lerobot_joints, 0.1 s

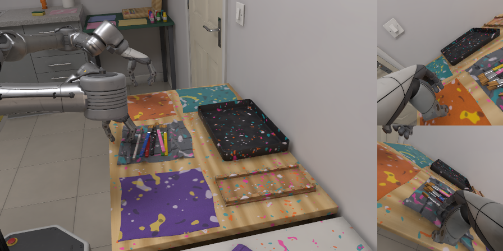R joints 85 30 -84 119 -133 95 -65, 484 21 827, 4 3 -100, 99 -11 3, 40, tips 14 23 134, 24 79 135, 7 79 135, -11 79 132. L joints 50 67 -47 133 49 -83 73, 596 243 933, 0 -5 -100, -100 0 0, 40, tips 14 -23 134, 25 -79 135, 6 -79 135, -11 -79 131. Torso joints 632. Base. Camera 524 -1008 1427, 17 85 -49, 97 -22 -4
{"right_j1.pos": 84.7, "right_j2.pos": 29.5, "right_j3.pos": -83.5, "right_j4.pos": 118.7, "right_j5.pos": -133.4, "right_j6.pos": 94.7, "right_j7.pos": -65.4, "right_grip.pos": 39, "right_thumb_x.pos": 14.0, "right_thumb_y.pos": 22.5, "right_thumb_z.pos": 134.1, "right_index_x.pos": 24.4, "right_index_y.pos": 78.6, "right_index_z.pos": 135.4, "right_middle_x.pos": 6.7, "right_middle_y.pos": 79.0, "right_middle_z.pos": 135.3, "right_ring_x.pos": -11.2, "right_ring_y.pos": 79.3, "right_ring_z.pos": 131.5, "left_j1.pos": 49.6, "left_j2.pos": 67.0, "left_j3.pos": -46.6, "left_j4.pos": 132.5, "left_j5.pos": 48.6, "left_j6.pos": -83.3, "left_j7.pos": 72.8, "left_grip.pos": 38, "left_thumb_x.pos": 14.0, "left_thumb_y.pos": -22.9, "left_thumb_z.pos": 134.0, "left_index_x.pos": 24.7, "left_index_y.pos": -78.8, "left_index_z.pos": 135.3, "left_middle_x.pos": 6.5, "left_middle_y.pos": -78.8, "left_middle_z.pos": 135.2, "left_ring_x.pos": -11.4, "left_ring_y.pos": -79.5, "left_ring_z.pos": 131.4, "t1.pos": 632.2, "forward.pos": 0.0, "left.pos": 0.0, "turn_left.pos": 0.0}

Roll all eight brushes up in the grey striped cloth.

{"right_j1.pos": 84.5, "right_j2.pos": 29.3, "right_j3.pos": -83.8, "right_j4.pos": 119.1, "right_j5.pos": -133.7, "right_j6.pos": 95.0, "right_j7.pos": -64.9, "right_grip.pos": 39, "right_thumb_x.pos": 13.5, "right_thumb_y.pos": 22.1, "right_thumb_z.pos": 134.5, "right_index_x.pos": 24.5, "right_index_y.pos": 78.7, "right_index_z.pos": 135.4, "right_middle_x.pos": 6.8, "right_middle_y.pos": 79.7, "right_middle_z.pos": 135.4, "right_ring_x.pos": -11.2, "right_ring_y.pos": 79.6, "right_ring_z.pos": 131.5, "left_j1.pos": 49.6, "left_j2.pos": 67.0, "left_j3.pos": -46.6, "left_j4.pos": 132.5, "left_j5.pos": 48.6, "left_j6.pos": -83.3, "left_j7.pos": 72.8, "left_grip.pos": 38, "left_thumb_x.pos": 14.3, "left_thumb_y.pos": -23.3, "left_thumb_z.pos": 134.0, "left_index_x.pos": 24.7, "left_index_y.pos": -78.9, "left_index_z.pos": 135.3, "left_middle_x.pos": 6.5, "left_middle_y.pos": -78.2, "left_middle_z.pos": 135.3, "left_ring_x.pos": -11.4, "left_ring_y.pos": -79.7, "left_ring_z.pos": 131.5, "t1.pos": 632.2, "forward.pos": -0.1, "left.pos": 0.0, "turn_left.pos": 0.0}
